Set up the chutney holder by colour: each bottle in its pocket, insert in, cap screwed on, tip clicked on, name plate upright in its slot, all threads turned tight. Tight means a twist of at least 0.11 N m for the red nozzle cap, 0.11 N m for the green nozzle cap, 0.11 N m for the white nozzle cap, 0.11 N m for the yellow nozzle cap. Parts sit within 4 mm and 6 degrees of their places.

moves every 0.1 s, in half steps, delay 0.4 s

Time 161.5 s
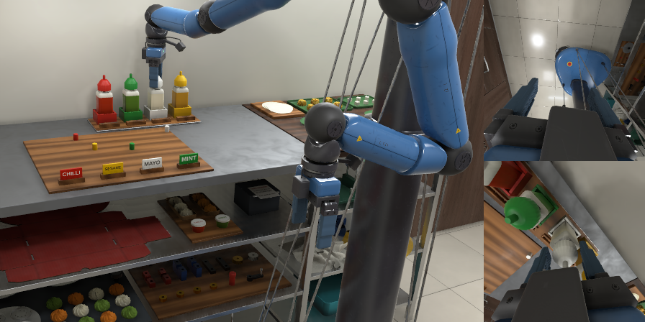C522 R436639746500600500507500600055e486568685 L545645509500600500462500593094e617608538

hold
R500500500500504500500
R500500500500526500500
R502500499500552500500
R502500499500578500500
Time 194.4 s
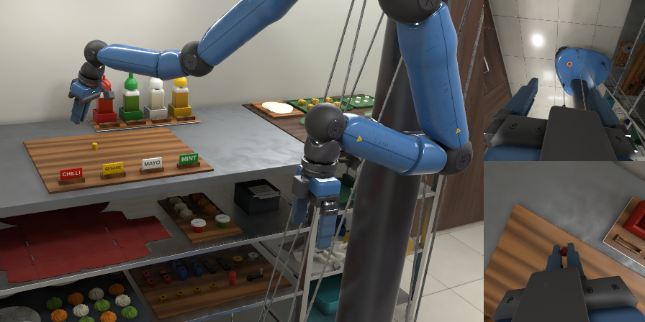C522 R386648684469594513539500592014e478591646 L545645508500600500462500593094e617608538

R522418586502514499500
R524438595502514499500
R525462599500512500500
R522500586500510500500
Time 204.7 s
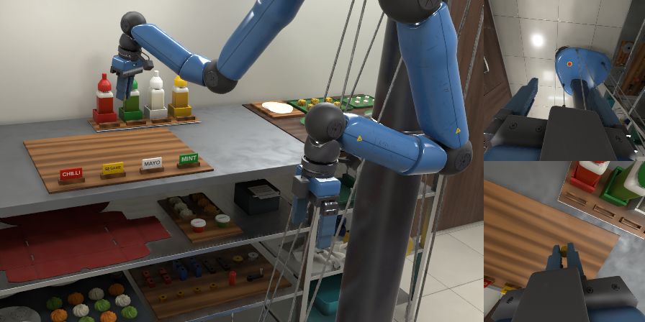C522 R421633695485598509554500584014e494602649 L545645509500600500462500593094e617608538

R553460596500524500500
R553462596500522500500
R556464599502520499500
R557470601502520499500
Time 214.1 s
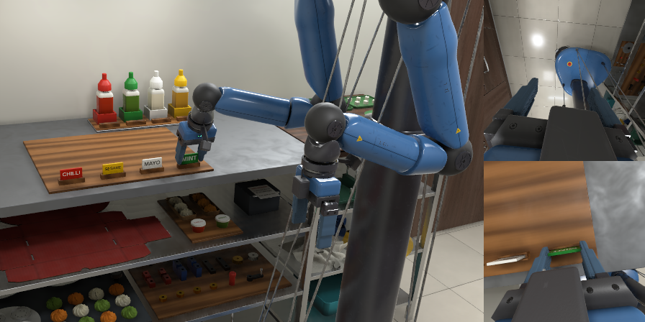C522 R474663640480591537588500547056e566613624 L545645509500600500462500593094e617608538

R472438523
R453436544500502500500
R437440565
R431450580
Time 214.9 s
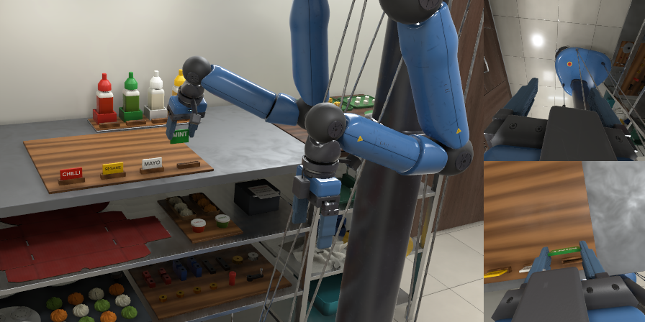C522 R463645651480591537588500547056e547617620 L545645508500600500462500593094e617608538

R445490603
R446496604
R449502605501502502500
R449510605
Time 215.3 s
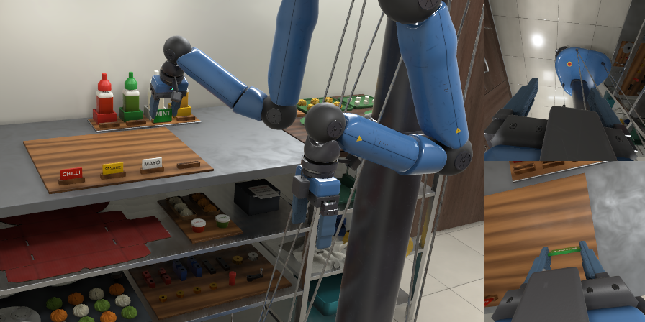C522 R449638673481591537588500547056e527617626 L545645509500600500462500593094e617608538

R448516603
R448528600
R453540594
R460556574
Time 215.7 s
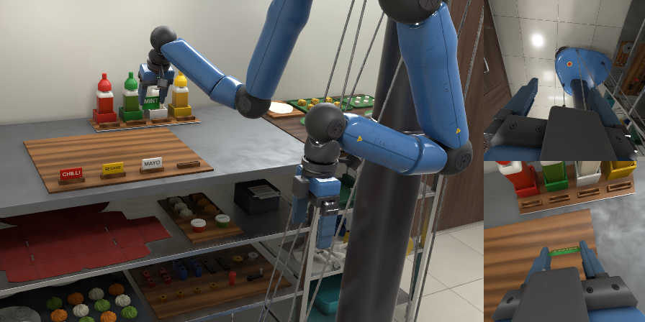C522 R437638696481591537589500546056e511612638 L545645509500600500462500593094e617608538

R468566550
R482560525
R494546505
R499526496
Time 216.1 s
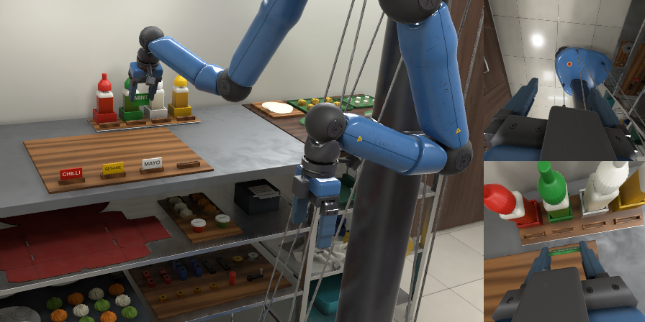C522 R427645718481591537589500546056e500605650 L545645509500600500462500593094e617608538

hold
R499502496
R500502497
hold
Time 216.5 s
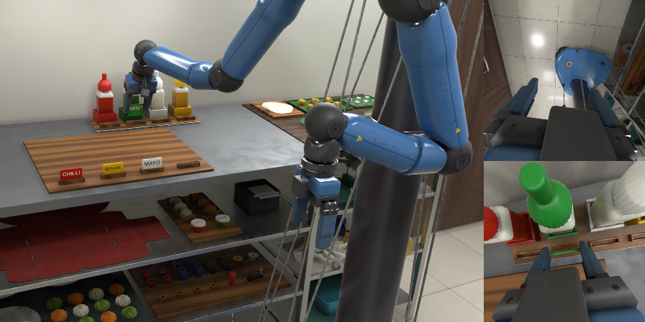C522 R423657723481591537589500546056e498603652 L545645509500600500462500593094e617608538

hold
R500506500
R500510500
R500512500
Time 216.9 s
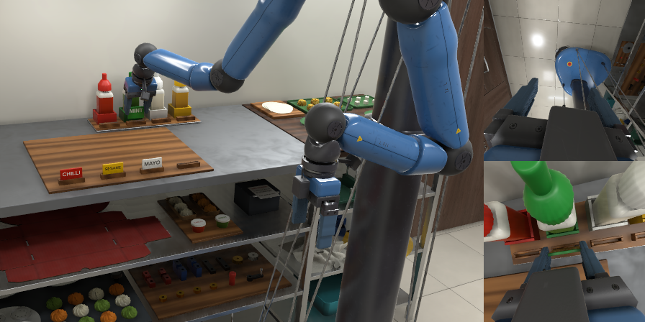C522 R423657723480591537589500546056e498603652 L545645509500600500462500593094e617608538

R500514500
R500516500
R500514500
R500510500
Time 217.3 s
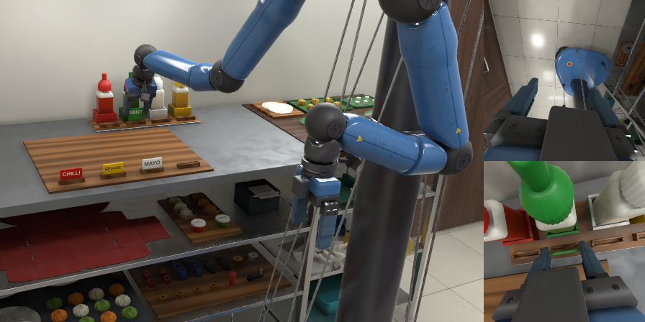C522 R423659723480591537589500546056e498603652 L545645509500600500462500593094e617608538

R500508500
hold
hold
R500502500500500500515
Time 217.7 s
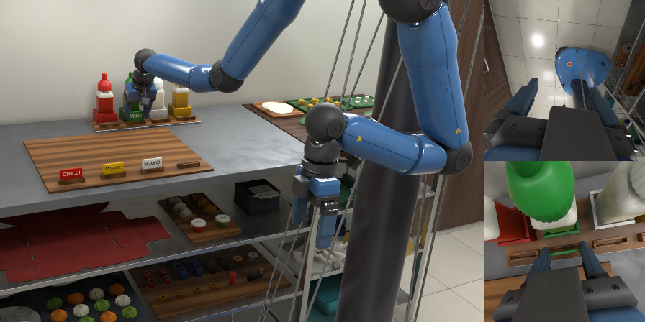C522 R423662723480591537589500546056e498603652 L545645509500600500462500593094e617608538

hold
hold
R500500500
R500494500
R502476499
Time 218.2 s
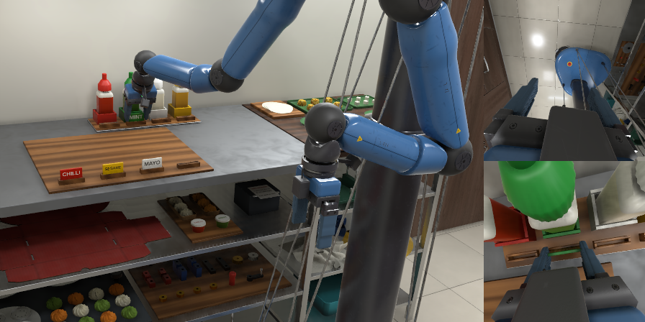C522 R423662723480590538589500546056e498603652 L545645508500600500462500593094e617608538

R502454493499500498500
R506434469
R511426441499500498500
R518434412496500498500
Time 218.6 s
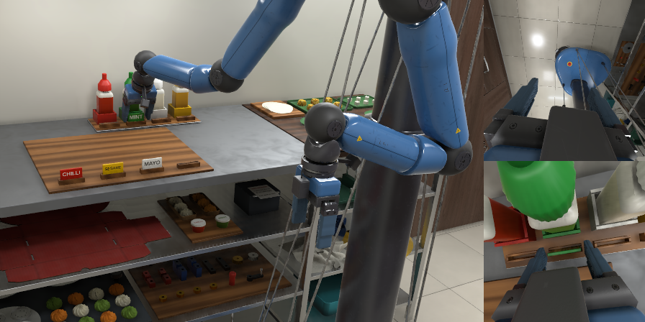C522 R423662723480591538589500546071e498603652 L545645509500600500462500593094e617608538

R522448391495500497503
R527462382495500497500
R527470379495500497500
R529478378493500495500
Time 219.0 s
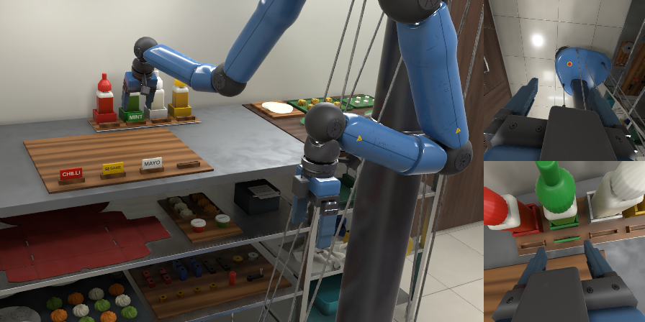C522 R425648714481591537589500546071e502607646 L545645509500600500462500593094e617608538

R530486376492500496503
R533490374492500496503
R535494375493500495503
R537502376493498495503
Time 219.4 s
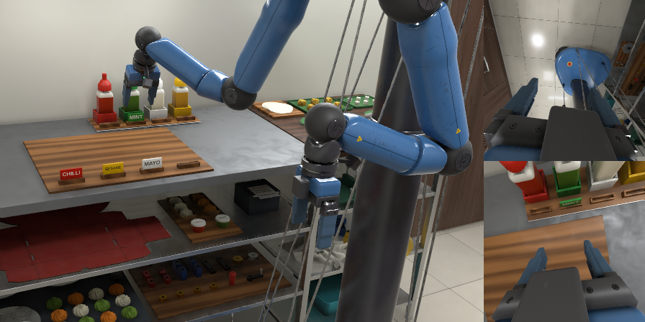C522 R431639688483593533589500546071e510612635 L545645508500600500462500593094e617608538

R539508377492498496500
R540518379492500496500
R539532384
R535552401496500498500
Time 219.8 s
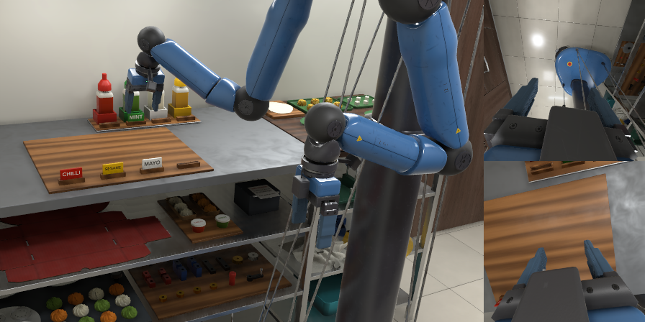C522 R438637660485595529588500547074e519616626 L545645509500600500462500593094e617608538

R527564423496500498500
R517560455496500498500
R506548482
R500528497
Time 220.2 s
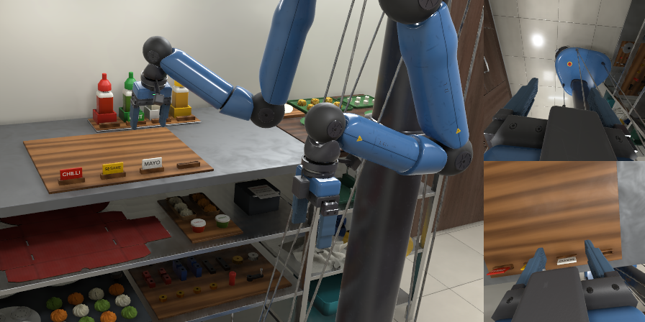C522 R447642635487596525588500547074e530617622 L545645508500600500462500593094e617608538

R500510500
hold
hold
hold
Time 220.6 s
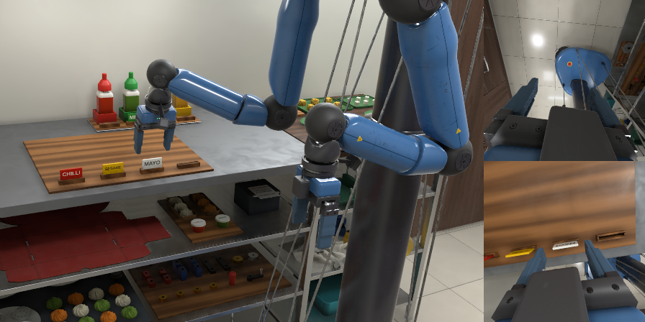C522 R450654627488596523588500547074e534618621 L545645508500600500462500593094e617608538

R500512500
R500524500
R500532500
R500532500
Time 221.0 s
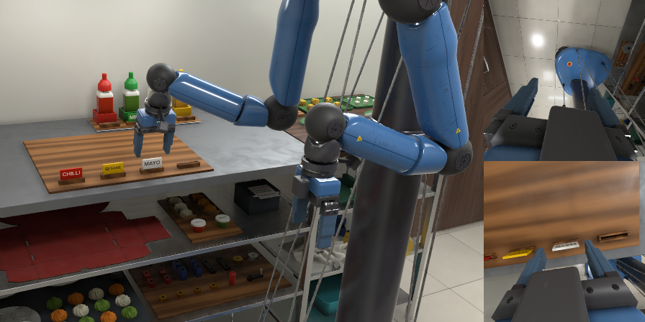C522 R450655627488597523588500547074e534618622 L545645509500600500462500593094e617608538

R500526500
R500518500500500500478
R500508500
hold
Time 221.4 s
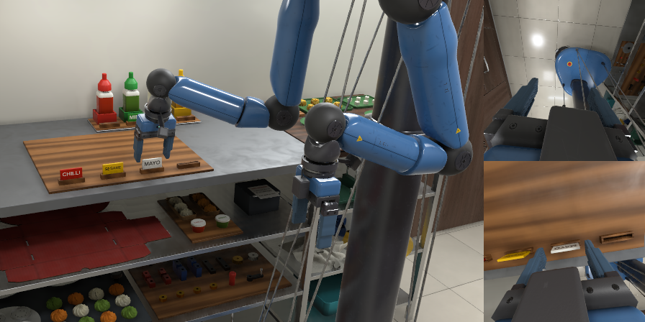C522 R450660627488597523588500547074e535618622 L545645509500600500462500593094e617608538

hold
R500500500
hold
R500498500
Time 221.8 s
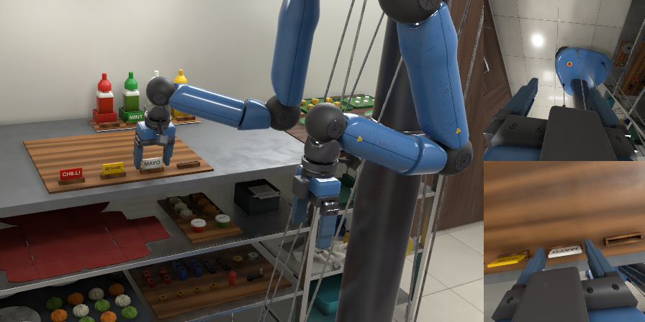C522 R450663627488597523588500547074e536618622 L545645509500600500462500593094e617608538

R500484500
R500466503
R500446518
R501434538
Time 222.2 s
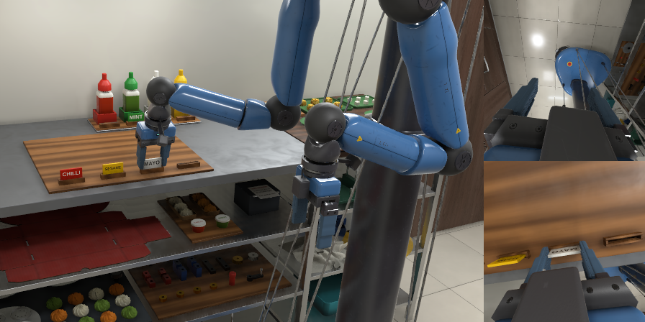C522 R450663627488597523588500547056e536618622 L545645509500600500462500593094e617608538

R500434570
R499442599
R497456616
R497466622502502499500
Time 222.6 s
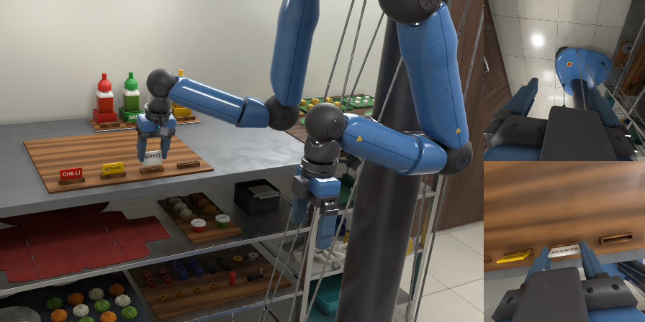C522 R450654629487597523588500547056e534618622 L545645508500600500462500593094e617608538

R497474625
R495480626
R494484627
R494488627
